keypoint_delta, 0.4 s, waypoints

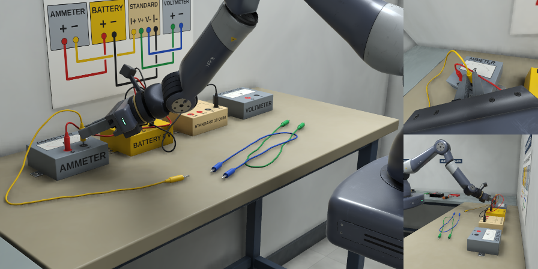R -247 389 1131, -91 42 9, 10 0 100, 10. Camera 472, 0 33 94, 100 -1 0

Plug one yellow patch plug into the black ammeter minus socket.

R500518499502500510500500490
